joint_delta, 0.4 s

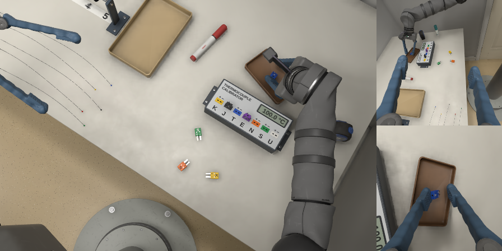R joints 62 1 -59 45 -140 72 -91, 720 62 34, 28 41 -87, 91 18 38, 32. L joints -15 46 55 137 -98 112 -91, 310 311 332, 38 -78 -49, -91 -22 -36, 124. Camera 293 -29 963, 17 16 -97, 70 -72 0

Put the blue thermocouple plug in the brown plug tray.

R494518493543491513522500
